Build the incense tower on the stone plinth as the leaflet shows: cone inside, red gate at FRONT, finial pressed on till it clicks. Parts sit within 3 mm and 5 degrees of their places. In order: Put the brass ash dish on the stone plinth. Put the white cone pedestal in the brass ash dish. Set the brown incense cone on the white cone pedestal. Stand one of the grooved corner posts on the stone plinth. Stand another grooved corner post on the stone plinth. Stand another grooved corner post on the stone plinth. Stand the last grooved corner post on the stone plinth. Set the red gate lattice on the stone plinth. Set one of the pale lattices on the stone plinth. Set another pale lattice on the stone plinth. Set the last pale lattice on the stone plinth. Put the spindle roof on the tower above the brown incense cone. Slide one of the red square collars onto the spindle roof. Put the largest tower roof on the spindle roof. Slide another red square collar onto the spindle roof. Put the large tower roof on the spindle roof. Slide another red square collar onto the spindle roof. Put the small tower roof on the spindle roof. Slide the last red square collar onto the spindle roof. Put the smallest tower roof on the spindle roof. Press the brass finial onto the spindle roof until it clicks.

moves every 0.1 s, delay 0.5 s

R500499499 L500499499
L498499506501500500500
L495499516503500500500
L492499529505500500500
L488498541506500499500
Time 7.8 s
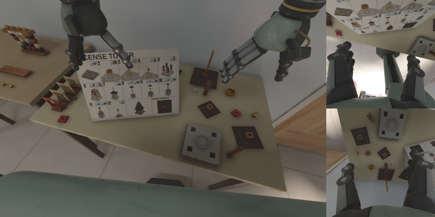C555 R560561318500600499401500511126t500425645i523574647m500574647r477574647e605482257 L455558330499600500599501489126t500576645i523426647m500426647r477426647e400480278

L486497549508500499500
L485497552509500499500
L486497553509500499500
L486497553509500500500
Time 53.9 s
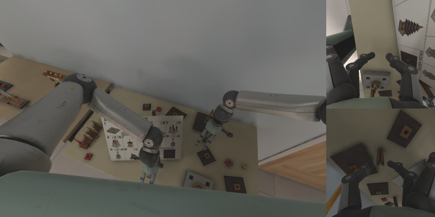C555 R566683327500600499435499424029t500476645i523603629m500522647r477603629e613568290 L485681282500600500535500594025t500522645i523397629m500479647r477398629e432576321

R500502499i500494505m500472486r500494505
Ri500494505r500494505
Ri500493505r500493505
Ri500493505r500493504
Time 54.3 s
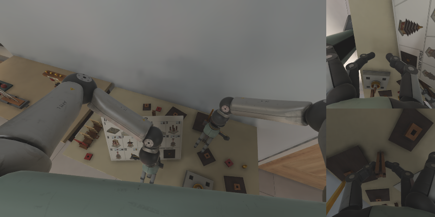C555 R566693327500600499435499424015t500483645i523602630m500515646r477602630e610573290 L485681282500600500535500594025t500522645i523397629m500479647r477398629e432576321

hold
Ri500495503r500495503
R500500499i500498501r500493504
R500488499
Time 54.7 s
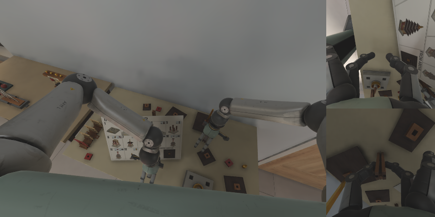C555 R566694327500600499435499424013t500484644i523595636m500514645r477595636e610574291 L485681282500600500535500594025t500522645i523397629m500479647r477398629e432576321

R499475497i500498501e507484500
R497466483500498500500
R495466466500495500500i500497502r500498501 L499499498
R493477450500493500500
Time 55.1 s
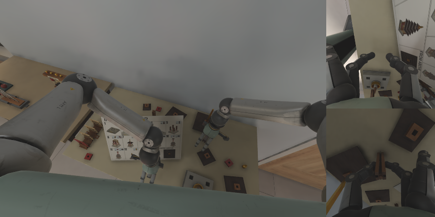C555 R566694327500600499435499424013t500484644i523588641m500514645r477587640e610574290 L485681282500600500535500594025t500522645i523397629m500479647r477398629e432576321

R492490438500491500500
R491497434500490500500e515502483
R491498435500491500500i500501499r500499500e511505485
R491499433499491500500e510507486
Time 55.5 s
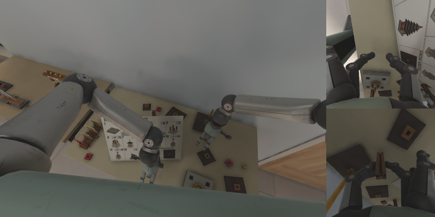C555 R565685324500600499436499423013t500484644i523585642m500515645r477581644e613568288 L485681282500600500535500594025t500522645i523397629m500479647r477398629e432576321

R491499434499491500500e508510487
R491501439500491500500i500498501r500499500e504513489
R492505446500492500500e502516490
R495512468e500514494
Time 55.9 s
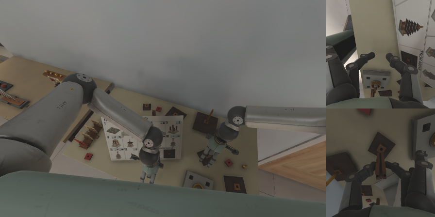C555 R562679300500600500447500415013t500484644i523584643m500515645r477580645e622566281 L485681282500600500535500594025t500522645i523397629m500479647r477398629e432576321

R498517489499498500500
R499512499
R499504500
hold
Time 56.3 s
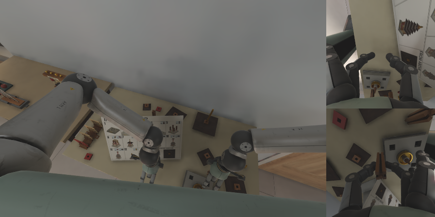C555 R558679272499600500459500409013t500484644i523584642m500515645r477579645e625571275 L485681282500600500535500594025t500522645i523397629m500479647r477398629e432576321

hold
R499500499
R499501500499500501500
R499501500
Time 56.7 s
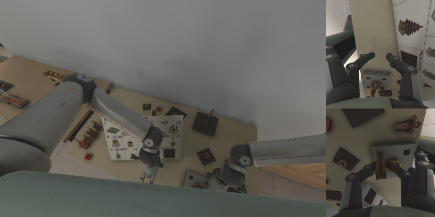C555 R557684264499600499463499407013t500484644i523582644m500515645r477578645e624576273 L485681282500600500535500594025t500522645i523397629m500479647r477398629e432576321

R499501500
R499502499
R499502499
R499502499
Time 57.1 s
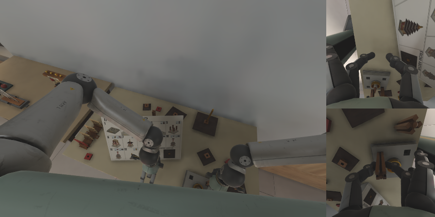C555 R557684264499600499463499407013t500484644i523582644m500515645r477578645e624576273 L485681282500600500535500594025t500522645i523397629m500479647r477398629e432576321

hold
hold
R499500499
hold
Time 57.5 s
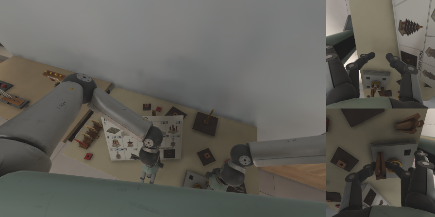C555 R557685264498600498463497407013t500484644i523582644m500515645r477578645e624576272 L485681282500600500535500594025t500522645i523397629m500479647r477398629e432576321

hold
R500504499
R500509499501500500500
R499510499
R499507499
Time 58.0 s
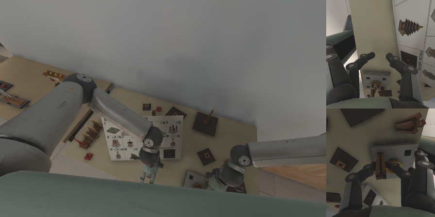C555 R557686264498600498463497407013t500484644i523582644m500515645r477578645e624577272 L485681282500600500535500594025t500522645i523397629m500479647r477398629e432576321

R499503499
R499501499
hold
hold
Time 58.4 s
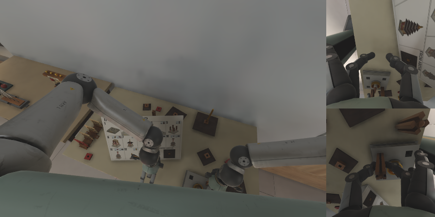C555 R557688264498600498463498407013t500484644i523582644m500515645r477578645e624578272 L485681282500600500535500594025t500522645i523397629m500479647r477398629e432576321

Rt500510496m500486495
Rt500501500m500499500
Rt500499500m500501500
Rt500499500
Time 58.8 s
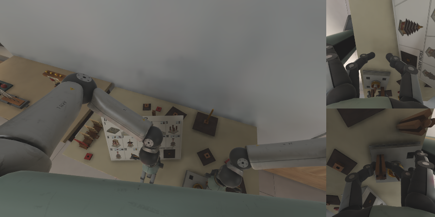C555 R557691264498600499463498407013t500484644i523582644m500515645r477578645e624579272 L485681282500600500535500594025t500522645i523397629m500479647r477398629e432576321

Rt500499500
Rt500499500m500500499
Rt500495500i500501499m500504500r500502499
Rt500493500i500511493m500506501r500512494
Ri500515490m500506501r500517491
Rt500496500r500514492
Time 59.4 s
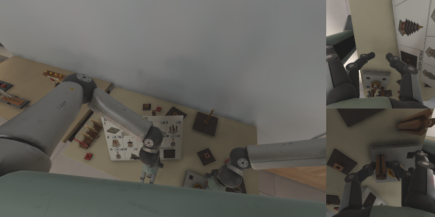C555 R557690264498600499463498407017t500482645i523582644m500517646r477578645e624579271 L485681282500600500535500594025t500522645i523397629m500479647r477398629e432576321

Rt500499500i500511491m500501500r500513491
Ri500508494
Rr500508494
hold
Ri500501499
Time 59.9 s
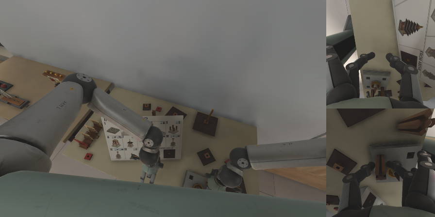C555 R557691264498600499463498407027t500477645i523590639m500521646r477587640e624579271 L485681282500600500535500594025t500522645i523397629m500479647r477398629e432576321

R499494499r500502498 L499493503t500503500m500498500
R499485499 L498482511500499499500t500506500m500495500
R499479500r500503497 L497469521500499498500
R500477500i500502498 L496458530499499497500m500496499
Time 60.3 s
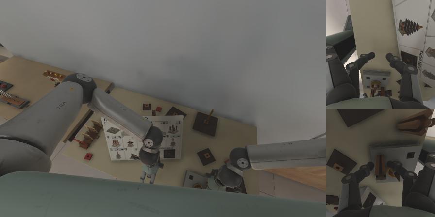C555 R557691264498600499463498407030t500475645i523602630m500523646r477600631e624579271 L485681282500600500535500594025t500522645i523397629m500479647r477398629e432576321

R500476499 L495450535499499497500e471454504
R499475499 L495448536499499497500
R507478499 L496449538499499497500
R523484501e519478478 L495450541498499496500
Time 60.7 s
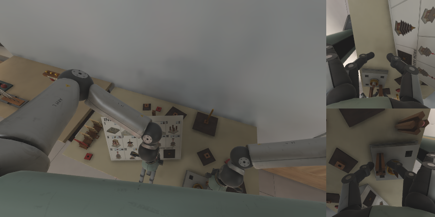C555 R557687264498600499463498407030t500475645i523601631m500523646r477600631e624578272 L485676286501600500534500594031t500525645i523397629m500476647r477398629e430573322

R538494503e531479453 L495453544498498495500
R550504504e531482437 L495458547498497494500
R558510504 L496464552498497494500
R558511505501501499500 L496472556499497494500
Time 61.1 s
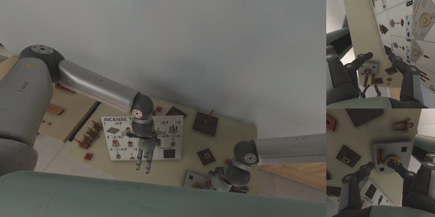C555 R557676264498600499463498407030t500475645i523601631m500523646r477600631e626572272 L484655302506600499533499594036t500528645i523397629m500474646r477398629e418555323

R557510506 L495482562499497493500
R554510506 L495493565498497493500e505498502
R543508504 L496505562499497494500
R531505502 L497516560499497493500
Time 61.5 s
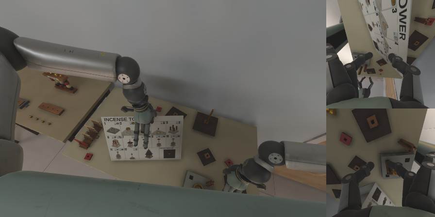C555 R576675266498600498463498407030t500475645i523601631m500523646r477600631e637564253 L482636322513599496530500596037t500528645i523397629m500474646r477398629e405541319

R519502501 L496530554499497493500
L495542545500497493500
L496553531500497493500
R498499499 L498560514500497494500
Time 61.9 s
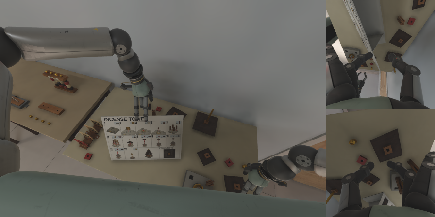C555 R600679268499600499462499408030t500475645i523601631m500523646r477600631e642557233 L481629350523597493525501597037t500528645i523397629m500474646r477398629e402538318

L501564501500497495500
L503563493500498496500
L503554491500498497500
L502538494
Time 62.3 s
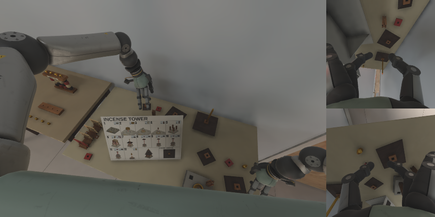C555 R607681268499600499462499407030t500475645i523601631m500523646r477600631e642556228 L480644372533594492522501598037t500528645i523397629m500474646r477398629e411546322

L499522497
L499509498
hold
hold
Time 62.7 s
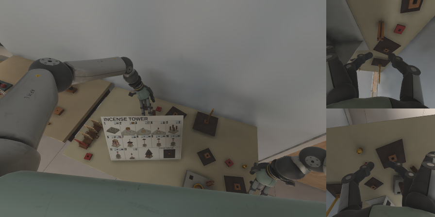C555 R607680268499600499462499407030t500475645i523601631m500523646r477600631e643555228 L481670372540591491519501598037t500528645i523397629m500474646r477398629e417564322

hold
hold
L499508500500502500500t500497499m500501500
L499519500500504500500t500494499m500505500
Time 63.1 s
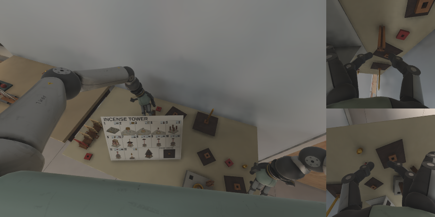C555 R607681268499600499462499407030t500475645i523601631m500523646r477600631e643556228 L481679372541591492518501598037t500528645i523397629m500474646r477398629e420571321

L499525499500504500500t500490499m500508500
L499526499t500488500m500511500
L499523499t500489500m500511500
L499518498t500498500m500504499
L499509498t500492497i500502502m500513495r500504503
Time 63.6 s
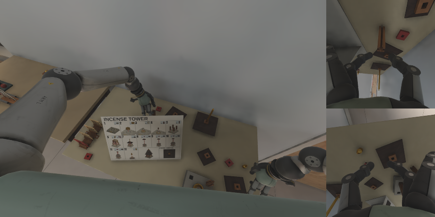C555 R607681269499600499462499407030t500475645i523601631m500523646r477600631e643556229 L481680372541591492519501598036t500528645i523397629m500474646r477398629e422572321

Lt500486493i500505504m500524488r500506505
L499500499t500480490i500508506m500529485r500506505
Lt500481491i500507506r500506505
Lt500481491i500506505m500528486r500506505
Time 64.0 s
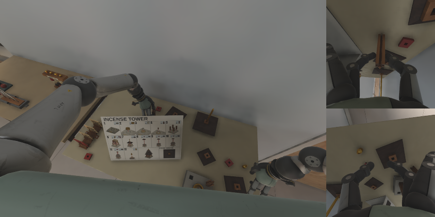C555 R607681268499600499462499407030t500475645i523601631m500523646r477600631e643556228 L481691372540591490523501597017t500517645i523397629m500483647r477398629e431579320

Li500507505r500507505
Lr500507504
Lr500507504
L499497499i500505503r500507504
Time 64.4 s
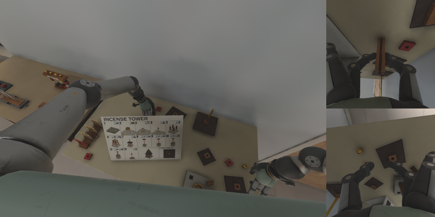C555 R607681268499600499462499407030t500475645i523601631m500523646r477600631e643556229 L481694372540591490523501597013t500516644i523402633m500485645r477402633e433581319

L499486499i500505503r500507504
L501472500i500505503r500507504
L505457501
L510447501i500503501r500504502
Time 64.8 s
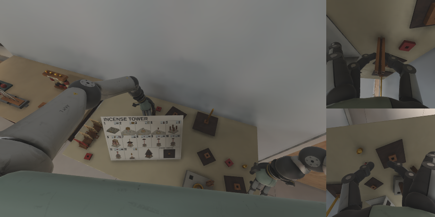C555 R607681268499600499462499407030t500475645i523601631m500523646r477600631e643556229 L481694372540591490522501597013t500516644i523410639m500485645r477410639e433581319

L514440502e491462509
L515438502
L514439499499501500500i500503501r500502500
L514441494i500504502
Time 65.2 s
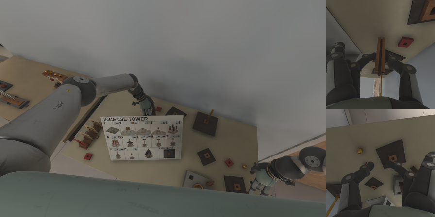C555 R607681268499600499462499407030t500475645i523601631m500523646r477600631e642556228 L482688372540591490522501597013t500516644i523415642m500485645r477418643e429577320

R499499499 L513438489500502499500
L511441482
L511448471499502500500
L513455460499502500500
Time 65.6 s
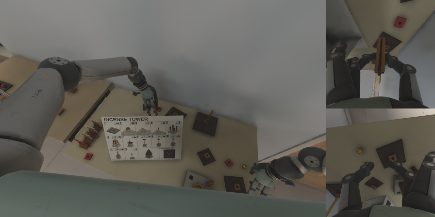C555 R607681268499600499462499407030t500475645i523601631m500523646r477600631e643556229 L488664374540591491522500598013t500516644i523418643m500485645r477421645e422562323

L515467451500502500500
L515477445499503500500e485492495
L516484440499503499500e489494495
L516490440499503499500
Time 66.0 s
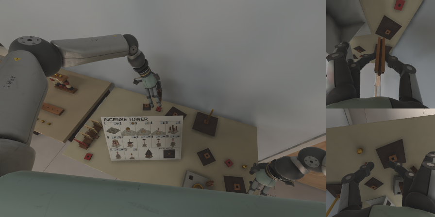C555 R607681268499600499462499407030t500475645i523601631m500523646r477600631e642556229 L493638370540591490524500597013t500516644i523422645m500485645r477423645e416548323

L518501441499503499500
L520512444499503500500
L522523447
L522533452500502500500
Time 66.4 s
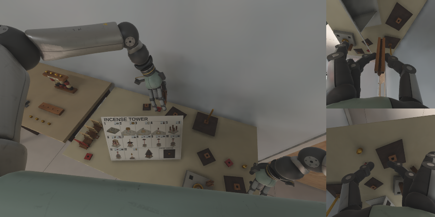C555 R607681268499600499462499407030t500475645i523601631m500523646r477600631e643556229 L500623350540591489527500596013t500516644i523422645m500485645r477423645e408542321

L521539457500502499500e523526507
L521541459500502499500
L521543460500502499500
L520544461500502500500
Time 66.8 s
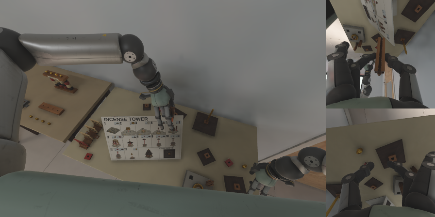C555 R607681269499600499462499407030t500475645i523601631m500523646r477600631e643556229 L508623325540591487531500595013t500516644i523422645m500485645r477423645e408544321

L519545462500502500500
L519546462500502499500
L518545464500502499500e529536492
L517545465e529534490
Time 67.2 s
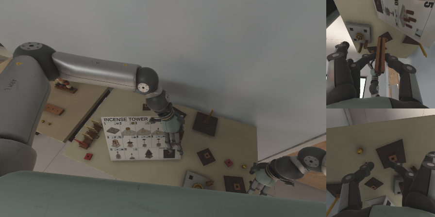C555 R607681269499600499462499407030t500475645i523601631m500523646r477600631e642556229 L518639305540591486534500594013t500516644i523422645m500485645r477423645e418555324

L516545469500501500500
L513541475
L506532485500501499500
L501522494
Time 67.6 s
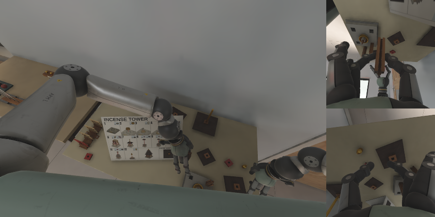C555 R607682269499600499462499407030t500475645i523601631m500523646r477600631e642556229 L527659288540590484537500593013t500516644i523422645m500485645r477423645e431572323

L499511500
hold
hold
hold
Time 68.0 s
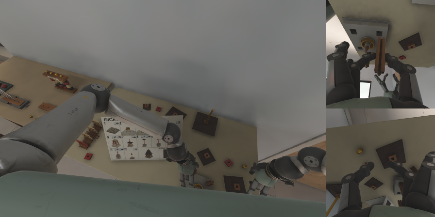C555 R607681269499600499462499407030t500475645i523601631m500523646r477600631e642556230 L534679275539590483538501592013t500516644i523422645m500485645r477423645e442587317

hold
L499500499500500501500
L499501499499499501500
L499502499
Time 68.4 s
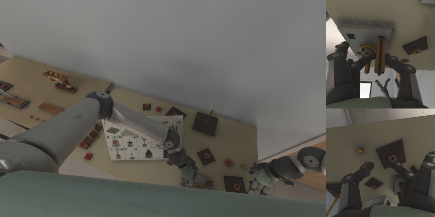C555 R607681269499600499462499407030t500475645i523601631m500523646r477600631e642556230 L535685274540590483539501592013t500516644i523422645m500485645r477423645e442591315

L498502499
L499502499
L499502499
L499501499
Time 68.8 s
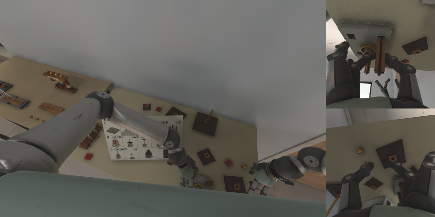C555 R607681269499600499462499407030t500475645i523601631m500523646r477600631e642556230 L535685274539590483539501592013t500516644i523422645m500485645r477423645e443590315

L499501499
hold
hold
hold
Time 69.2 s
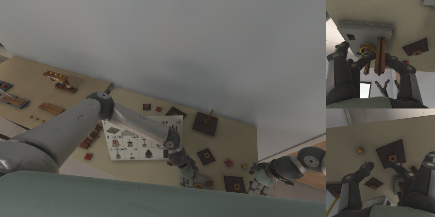C555 R607681269499600499462499407030t500475645i523601631m500523646r477600631e642556230 L535687274539590482538502592013t500516644i523422645m500485645r477423645e443591315

L499504499500501500500
L499509499500502500500
L499510499
L499508500
hold
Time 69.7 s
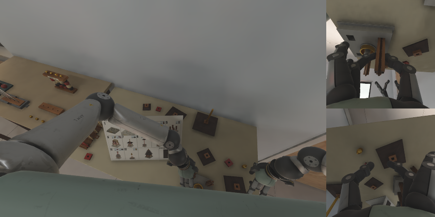C555 R607681269499600499462499407030t500475645i523601631m500523646r477600631e642556230 L534687274539590482538502592013t500516644i523422645m500485645r477423645e443592315

L499501499
hold
hold
Lt500485494m500522491
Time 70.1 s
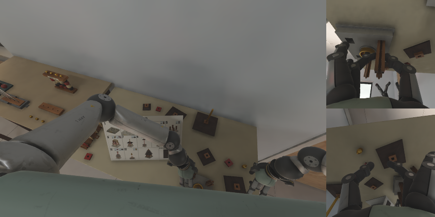C555 R607681269499600499462499407030t500475645i523601631m500523646r477600631e642556230 L534690274538590481540502592013t500516644i523422645m500485645r477423645e443593314

Lt500495498m500508497
Lt500501500m500500501
Lm500499500
Lt500501500
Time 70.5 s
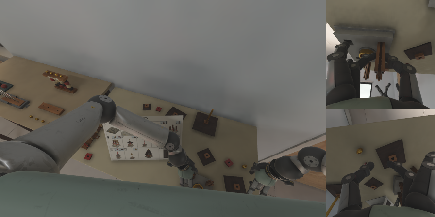C555 R607681269499600499462499407030t500475645i523601631m500523646r477600631e642556230 L535692274538590481540502592013t500516644i523422645m500485646r477423645e444594313

Lt500501500m500500499
Lt500504500i500497499m500498499r500497499
Lt500506500m500496500
Lm500495500
Li500490494r500489494
L499498500i500488493m500498501r500484491
L499490499t500501501i500487492r500484490
L499481499i500488491m500499501r500486491
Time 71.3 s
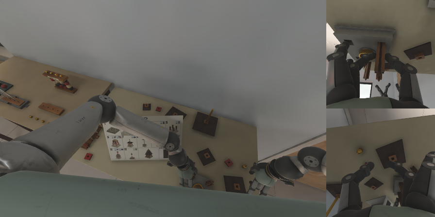C555 R607681269499600499462499407030t500475645i523601631m500523646r477600631e642556230 L534692274538590481540502592019t500519644i523422645m500482646r477423645e444594313

L499477499i500490492r500491493
L499476499t500501500i500492493r500494495
L499475499r500497497e502485508
L497475499500500501500i500497497
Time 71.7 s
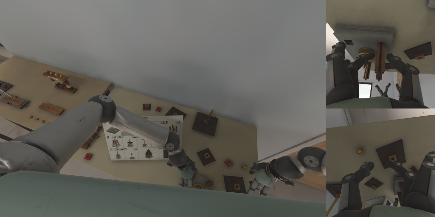C555 R607681269499600499462499407030t500475645i523601631m500523646r477600631e642556230 L534691274538590481540502592028t500523644i523413641m500478646r477413640e444593313

L484481501502500504500
L467489504504500507500
L453498506505500510500
L444506508506500513500r500499500
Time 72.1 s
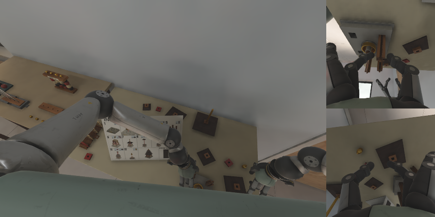C555 R607681269499600499462499407030t500475645i523601631m500523646r477600631e642556230 L534683274538590482540502592029t500524645i523401632m500477647r477399631e443589316

L442510508506500514500e490488505
L443510509506500514500e492488504
L446509508506500513500
L450508507505500512500
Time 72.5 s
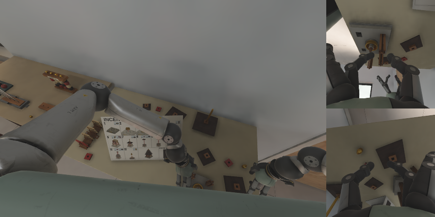C555 R606681269499600499462499407030t500475645i523601631m500523646r477600631e642556230 L527674275534593484539501592030t500525645i523398629m500477647r477398629e440583319

L461507505504500510500
L473505503503501507500
L486502501
L495500500501500501500
